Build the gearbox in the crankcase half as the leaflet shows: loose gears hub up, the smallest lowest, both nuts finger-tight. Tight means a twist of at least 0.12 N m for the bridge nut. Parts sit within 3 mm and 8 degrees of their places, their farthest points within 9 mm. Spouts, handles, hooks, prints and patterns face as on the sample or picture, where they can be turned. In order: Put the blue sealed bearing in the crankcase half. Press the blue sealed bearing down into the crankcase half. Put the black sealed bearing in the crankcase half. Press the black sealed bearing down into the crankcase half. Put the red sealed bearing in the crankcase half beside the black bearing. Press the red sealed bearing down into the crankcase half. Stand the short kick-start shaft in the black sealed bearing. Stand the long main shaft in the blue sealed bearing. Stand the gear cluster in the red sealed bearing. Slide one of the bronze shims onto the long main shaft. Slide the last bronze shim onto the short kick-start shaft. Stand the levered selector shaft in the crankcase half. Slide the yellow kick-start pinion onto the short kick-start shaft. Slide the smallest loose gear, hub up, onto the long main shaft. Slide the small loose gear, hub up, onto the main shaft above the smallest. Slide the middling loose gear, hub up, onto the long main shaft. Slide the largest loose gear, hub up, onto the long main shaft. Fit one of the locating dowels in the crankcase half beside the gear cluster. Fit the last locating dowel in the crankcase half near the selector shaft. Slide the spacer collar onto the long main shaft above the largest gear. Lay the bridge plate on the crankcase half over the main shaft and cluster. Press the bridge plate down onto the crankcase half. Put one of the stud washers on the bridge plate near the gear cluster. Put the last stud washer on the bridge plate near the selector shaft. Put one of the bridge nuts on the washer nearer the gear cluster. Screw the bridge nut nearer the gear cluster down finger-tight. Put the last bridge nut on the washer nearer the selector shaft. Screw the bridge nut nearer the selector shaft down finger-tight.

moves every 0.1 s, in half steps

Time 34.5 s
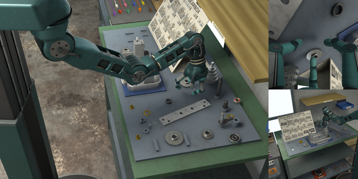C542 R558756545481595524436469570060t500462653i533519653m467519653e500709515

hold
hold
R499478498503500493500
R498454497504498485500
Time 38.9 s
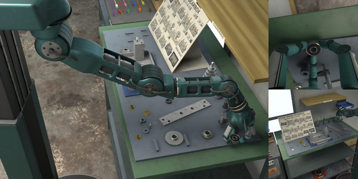C542 R596762478500600499410500544035t500475652i523513652m478513652e514697486

Rm521488490
R500496500
R500476500
R497454500
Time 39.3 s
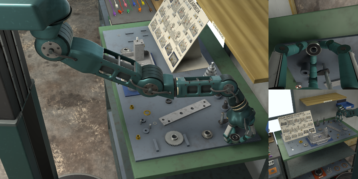C542 R596761478500600499410500544034t500475652i523513652m478512652e514698486

R487438499
R473432500
R446448500501498502500
R420470501501496502500
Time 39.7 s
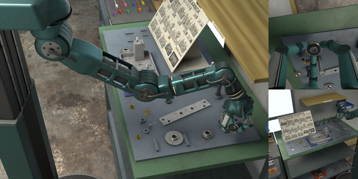C542 R590747478500600500410500543034t500475652i523513652m478512652e509705486

R404482503
R398484509501496502500
R402488531500494503500
R414490555500494503500
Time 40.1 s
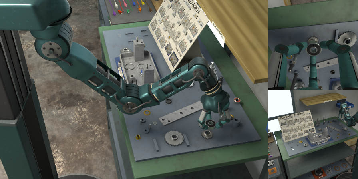C542 R569743481501600500408501540034t500475652i523513652m478512652e496720487

R435496577500496503500
R455502592500496503500
R471522583
R482544560501498502500
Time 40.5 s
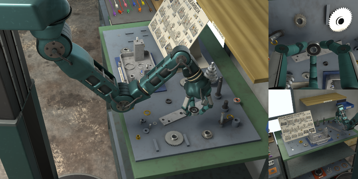C542 R557744498500600499407500537034t500475652i523513652m478512652e488725495

R489550533
R495546514500498500500
R500528503
hold
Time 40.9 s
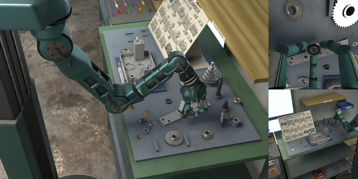C542 R556753503500600499407500536034t500475652i523513652m478512652e484728496

hold
hold
hold
R500500500
Re496494498
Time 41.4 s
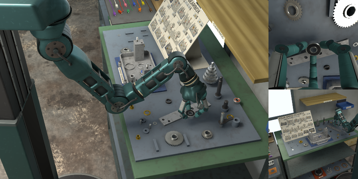C542 R556753503500600500407500536034t500475652i523513652m478512652e484728496

R500502500i479489490m521489490e493490497
Ri479489490m521490490e490484497
Ri479489490m521490490e489480495
Ri479489490m521490490e488476497
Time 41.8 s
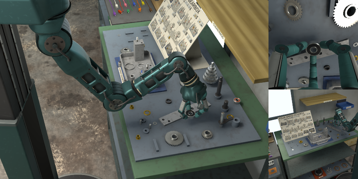C542 R556754503500600500407500536034t500475652i523513652m478512652e482725496

Ri479489490m521490490e488472497
Ri479489490m521490490e488468497
Ri479489490m521490490e486468495
Ri479489490m521490490e488468497
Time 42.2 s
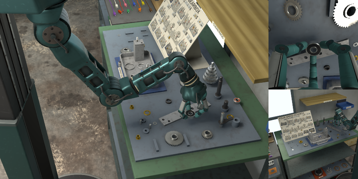C542 R556754503500600500407500536034t500475652i523513652m478512652e479718495

Ri479489490m521490490e490468497
Ri479489490m521490490e490470497
Ri479489490m521490490e493474497
R500498500i479489490m521490490e494478499
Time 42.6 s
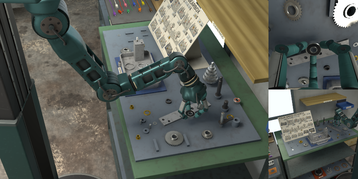C542 R556754503500600500407500536034t500475652i523513652m478512652e477711495

R500496500i479489490m521490490e496484498
Ri479489490m521490490e497492500
Ri479489490m521490490
Ri479489490m521490490
Ri478489490m521490490
Ri478489490m521490490
Ri479489490m521490490
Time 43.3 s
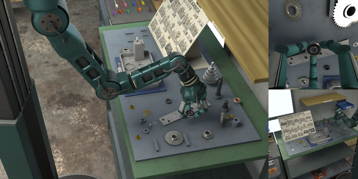C542 R556754503500600500407500536034t500475652i523513652m478512652e477709494

R498490501i479489490m521490490
R492472503i479489490m521490490
R475464510500498500500i478489490m521490490
R445476523500494500500i478489490m521490490
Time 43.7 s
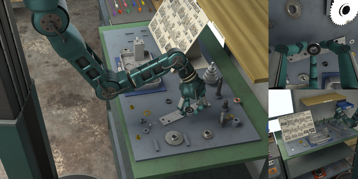C542 R554749504500600500407500536034t500475652i523513652m478512652e475710495

R419490534500490500500i478489490m521490490
R405496539501490502500i478489490m521490490
R402498541501488502500i478489490m521490490
R402500541500486500500i478489490m521490490
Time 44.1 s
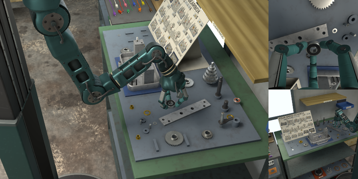C542 R534747512501600500404501528034t500475652i523513652m478512652e460715494

R403500540500486500500i478489489m521490490
R402500541500486503500i478489489m521491490
R404500545500484503500i478489489m521491490
R406500548501484502500i478489489m521491490
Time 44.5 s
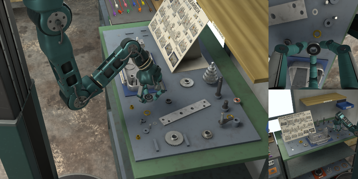C542 R513747521501600499401501517034t500475652i523513652m478513652e446718490

R408500554501482502500i478489489m521491490
R414500562501482502500i478489489m521491490
R424500572501484502500i478489489m521491490
R435500584501484502500i478489489m521491490
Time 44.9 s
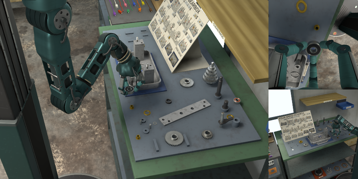C542 R494747535501600500400501504034t500475652i523513652m478513652e441718487

R449500594500484503500i478489489m521491490
R472500602500484503500i478489489m521491490
R493498606501484502500i478489489m521491490
R513498607501484502500i478489489m521491490
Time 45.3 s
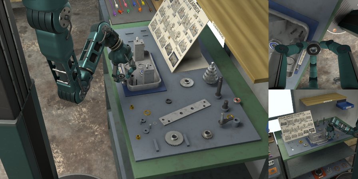C542 R487747556501600499400500492034t500475652i523513652m478513652e446717499

R526498604503486500500i478489489m521491490
R531498601503488500500i478489489m521491490
R530500597503490500500i478489489m521491490
R526508584502492499500i478489489m521491490
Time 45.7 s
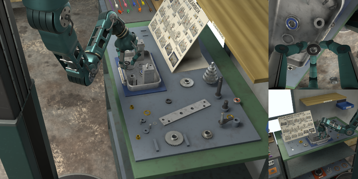C542 R492747579500600500402500483034t500475652i523513652m478513652e452711517

R520518565502494499500i478489489m522491490
R511530532i478489489m522491490
R503532508i478489489m522491490
R500520497i478489489m522491490
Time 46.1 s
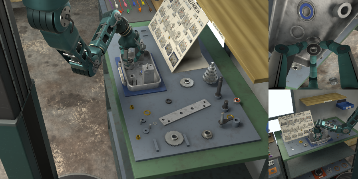C542 R495753587500600500402500480034t500475652i523513652m478512652e454708523

Ri478489489m522491490
Ri478489489m522491490
Ri478489489m522491490
R501502502i478489489m522491490
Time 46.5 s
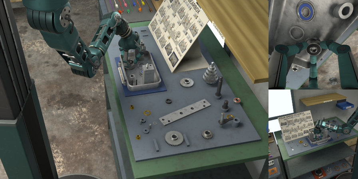C542 R495754587500600500402500480034t500475652i523513652m478512652e454708523

R500510503i478489489m522491490
R500516503i478490489m522491490
R501514502499498498500i478490489m522491490
R500510500i478490489m522491490
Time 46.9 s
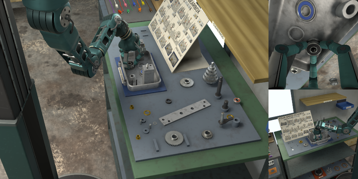C542 R495757588501600500402501479034t500475652i523513652m478513652e454708523

R500504500500500500500i478490489m522491490
Ri478490489m522492490
Ri478490489m522492490
Ri478490489m522492490
Rt500509497i486494495m513495495
R500502500t500502499i497499499m502499499
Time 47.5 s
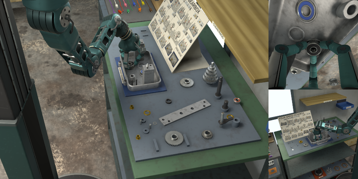C542 R495757588501600500402501479034t500475652i523513652m478513652e454708523

R500500500t500499500i501500500m499500500
Rt500499500i501501500m499501500
R500496500t500498500i501501500m499501500
R500488500t500498500i502501500m498501500
R500482500
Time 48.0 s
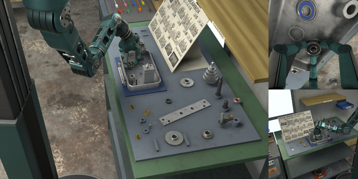C542 R495756588501600500402501480040t500472652i525514653m476514652e454708523

R500480500
R500484500t500499500m499501500
R500492500t500499500
Rt500499500
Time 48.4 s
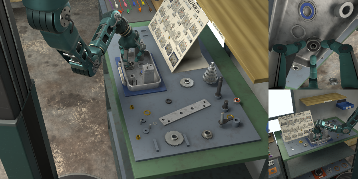C542 R495753588501600500402501479043t500471652i526515653m474515652e454708524

Rt500499500
hold
R502498499t500504500i496498500m504498500
Ri495497500
R503498498t500504500m504497500
R504498499500500503500t500504500i495497500m504497500
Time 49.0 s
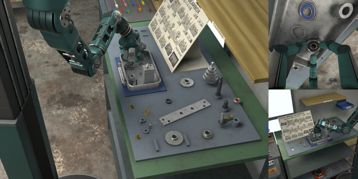C542 R496752588501600500402501480035t500474652i522513653m477513652e455708524

R504498499t500504500i496498500m504497500
R504500502500500500500t500504500
R504502502t500503499i495497498m505497498
R503502500t500501500i499499500m501499500
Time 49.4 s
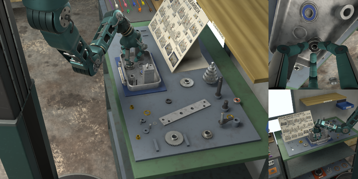C542 R497752588500600500402500480026t500478652i518511652m482511652e455707524

R503504500t500503499i495497498m504498498
R502510499t500507498i491495496m509495496
R502514499t500500501i501501501m499501501
R499518496
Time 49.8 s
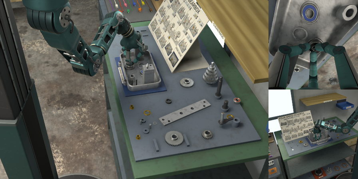C542 R497754588500600500402500480014t500483651i512507650m487507650e455707524

R496520495
R495528494i507504503m494504503
R497528492m494503503
R497530492i507504503m494504503
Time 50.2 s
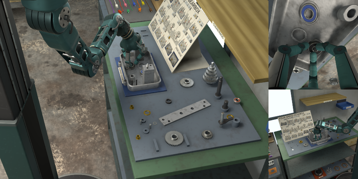C542 R497755588501600501402501480019t500479653i514508650m485508650e455708523

R496524495i508504504m493504504
R499514498i508505505
R500504500i509505505m492505505
R500498500i510506505m491505505
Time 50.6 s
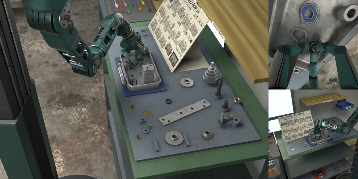C542 R497755588500600501402500480021t500479653i515509651m484509651e455707524

R500498500i509505504m491505504
Ri507504503
Ri503502501
Ri496498498m496502501
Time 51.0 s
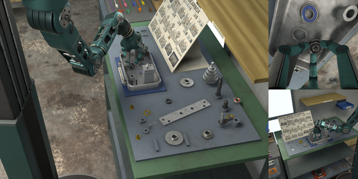C542 R497754588500600500402500480032t500479653i524514655m479512654e455707524

Ri494497498m497502501
R498496501t500496500i498499498m494503501
R498476501t500490500i505503499m489507500
R503454500t500489500i508505499m490506499
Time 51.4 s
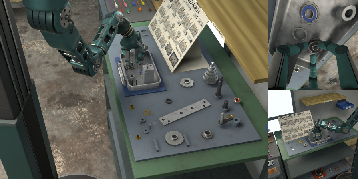C542 R497754588500600500402500480033t500477653i520512653m476514655e455707524

R512434496499502498500m496502498
R530430491499504498500m501500499
R559446482500506497500
R583470475500506497500
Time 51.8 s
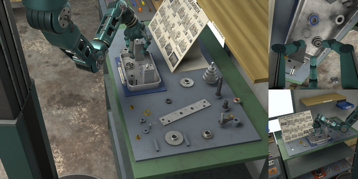C542 R502740587501600500402501481049t500468653i528516652m470517653e459705527

R596486473500506497500
R600496467500506497500
R599500466500506497500
R595500461499506496500
